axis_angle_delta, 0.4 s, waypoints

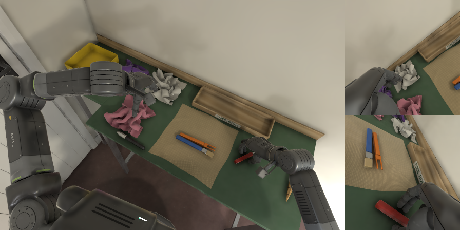R 569 -209 19, 0 0 -100, 58 82 0, 32, tips 15 23 124, 24 71 125, 6 70 125, -10 40 66, -22 39 60. L 469 192 231, 0 0 -100, -100 0 0, 96, tips 15 12 123, 21 -106 124, 4 -106 125, -13 -107 122, -28 -104 102. Base. Camera 164 -59 775, 47 23 -85, 49 -87 4

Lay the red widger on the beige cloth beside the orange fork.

right position: 0.0 0.0 -0.2; rotation: -0.51 -0.80 0.30 0.1; gripper: 2.3; thumb: 0.0 0.6 0.0; index: 0.0 -0.4 0.0; middle: 0.0 -0.5 0.0; ring: 0.0 0.0 0.0; little: 0.0 0.0 0.0
left position: 0.0 0.0 0.0
base: 0.0 0.0 0.0
